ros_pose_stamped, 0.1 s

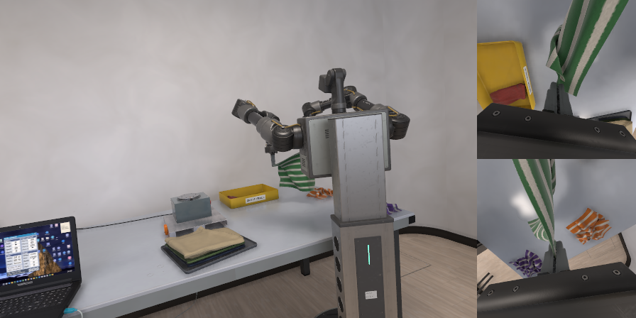R 533 24 319, 0 0 -100, 100 0 0, 2. L 532 269 281, 0 0 -100, -100 -7 0, 2. Base. Camera -1228 449 545, 99 2 -12, 1 -99 -11
right_pose: {position: {x: 0.5330, y: 0.0241, z: 0.3191}, orientation: {x: 0.706, y: 0.708, z: -0.001, w: 0.000}}
right_gripper: {position: 0.0020}
left_pose: {position: {x: 0.5324, y: 0.2688, z: 0.2808}, orientation: {x: -0.732, y: 0.682, z: 0.001, w: 0.000}}
left_gripper: {position: 0.0020}
base: {forward: 0.0000, left: 0.0000, turn_left: 0.000}

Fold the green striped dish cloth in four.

right_pose: {position: {x: 0.5309, y: 0.0238, z: 0.3205}, orientation: {x: 0.706, y: 0.708, z: 0.000, w: 0.001}}
right_gripper: {position: 0.0000}
left_pose: {position: {x: 0.5302, y: 0.2692, z: 0.2818}, orientation: {x: -0.732, y: 0.681, z: 0.000, w: 0.002}}
left_gripper: {position: 0.0000}
base: {forward: 0.0001, left: 0.0000, turn_left: 0.000}
